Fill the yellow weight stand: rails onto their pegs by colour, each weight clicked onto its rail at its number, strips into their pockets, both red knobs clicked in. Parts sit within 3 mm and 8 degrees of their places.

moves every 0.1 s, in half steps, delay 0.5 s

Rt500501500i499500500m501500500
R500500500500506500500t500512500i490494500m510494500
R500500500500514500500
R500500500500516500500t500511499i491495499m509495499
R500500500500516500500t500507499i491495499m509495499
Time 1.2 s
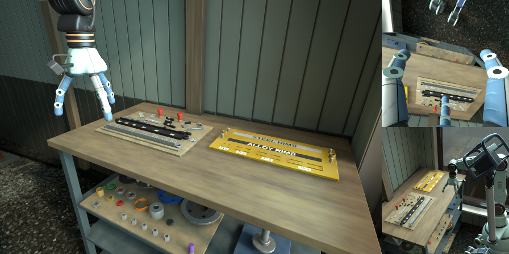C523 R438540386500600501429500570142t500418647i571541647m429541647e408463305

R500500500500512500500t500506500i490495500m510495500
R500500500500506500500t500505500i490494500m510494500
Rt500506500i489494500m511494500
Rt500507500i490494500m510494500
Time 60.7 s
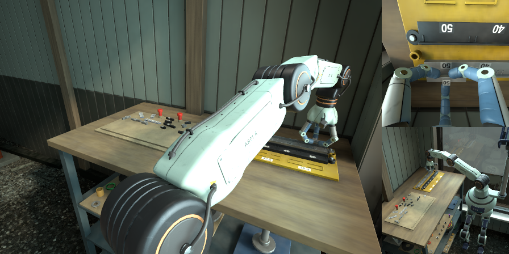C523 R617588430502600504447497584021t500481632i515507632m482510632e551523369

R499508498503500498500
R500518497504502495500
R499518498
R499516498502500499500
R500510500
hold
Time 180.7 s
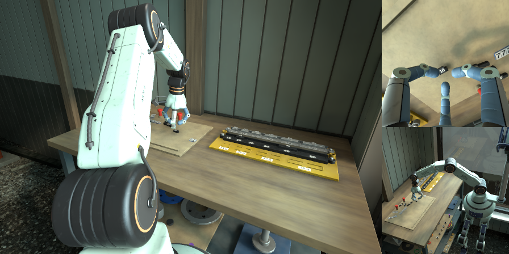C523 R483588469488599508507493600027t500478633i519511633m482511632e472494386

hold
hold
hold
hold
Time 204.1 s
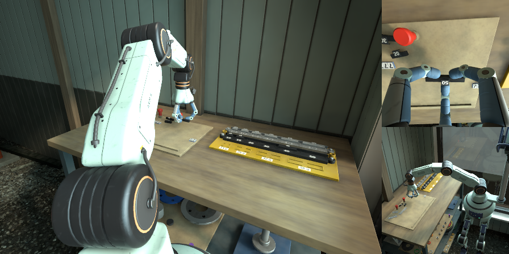C523 R492585476500600500547500412022t500481632i515508632m482510632e476502392

R584500453499432498500
R584500455499432498500
R586500454500430500500
R586500454500430500500
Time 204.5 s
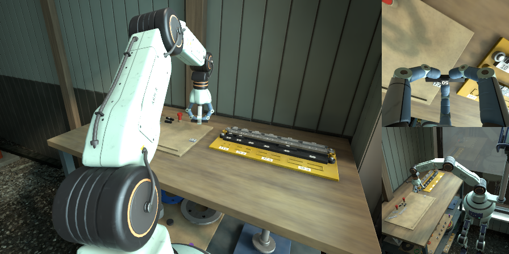C523 R513582465500600501587501451022t500481632i515507632m482510632e483496387

R583500454500432500500
R583500454500432500500
R586500454499430498500
R586500454499430498500
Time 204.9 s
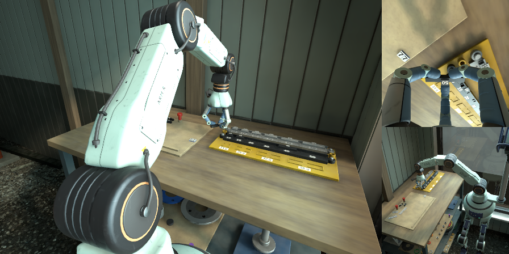C523 R532583455500600500600500502022t500481632i515507632m482510632e491494383

R587502453500430500500
R586502454502432499500
R584500455502432499500
R586500454500430500500
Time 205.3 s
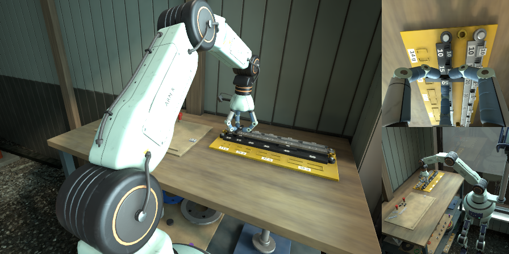C523 R549583446499600501589501546022t500481632i515507632m482510632e501494379

R586500454500432500500
R586500454499432498500
R584500453500430497500
R579504456502434499500
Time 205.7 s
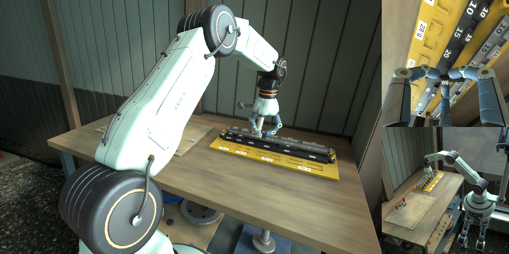C523 R568583436499600500553500585022t500481632i515507632m482510632e512497376

R573510461500440500500
R559520469500452500500
R537528480500470500500
R519524489500484497500
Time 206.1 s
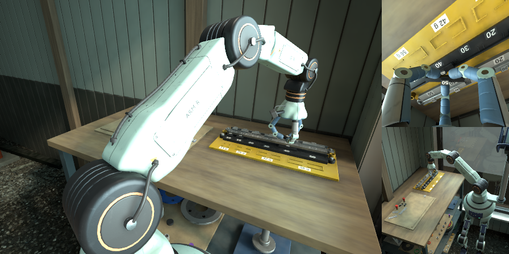C523 R590583425499600500496500600022t500481632i515507632m482510632e524503372

R506512498
R500502500500500500500
R498500501
hold
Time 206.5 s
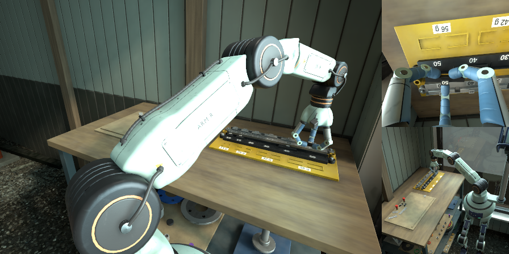C523 R606585416499600500454499589022t500481632i515507632m482510632e535511368

hold
R499506498500502497500
R499514498
R497516500
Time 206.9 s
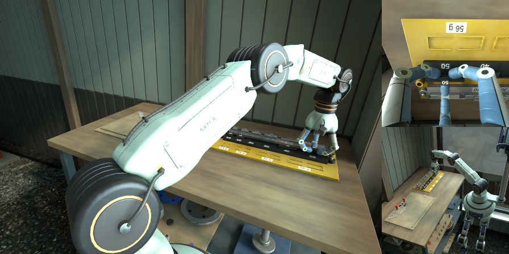C523 R608588415499600500447500585022t500481632i515507632m482510632e536513368

R498514501
R500508500
hold
hold
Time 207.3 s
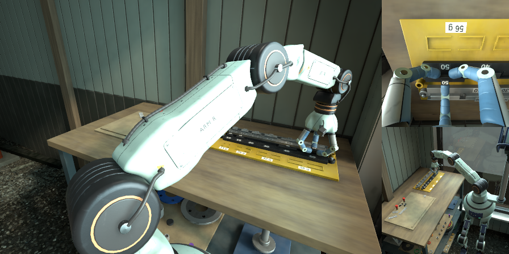C523 R608590415500600500448500586021t500481632i515507632m482510632e536513368

R500500500
hold
hold
Ri499500499m502499499
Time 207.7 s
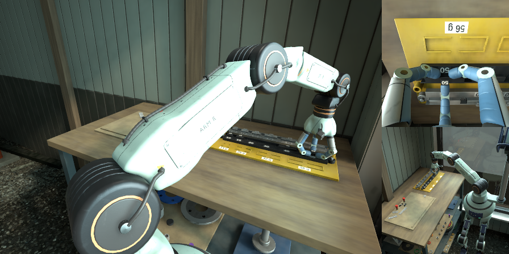C523 R608592415500600500448500586021t500481632i515507632m482510632e536513368

Rt500501500i499500500m501500500
Rt500498500i502501500m498501500
Rt500495500i504502500m496502500
Rt500495500i504503500m496502500
Ri503502500
Ri504503500m500501500
Rt500499501i503503501m501500500
R500494500
R500482500
R502474503
